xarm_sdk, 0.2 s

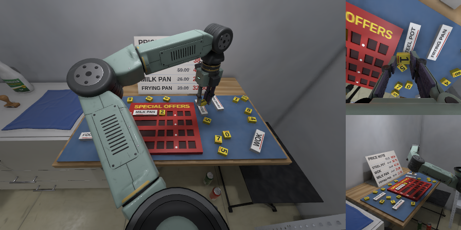R 690 -94 97, 1 0 -100, 48 -88 1, 31. Base. Head 4 46. Camera 236 6 460, 69 5 -72, 8 -100 0
arm.set_servo_cartesian([689.6, -94.5, 96.5, 179.5, -0.6, 28.4])
arm.set_gripper_position(220)
base.move(0.0, 0.0, 0.0)
head.move(4.3, 45.8)

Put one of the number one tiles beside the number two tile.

arm.set_servo_cartesian([679.6, -41.9, 95.3, 179.8, -0.1, 52.5])
arm.set_gripper_position(0)
base.move(0.1, 0.0, 0.0)
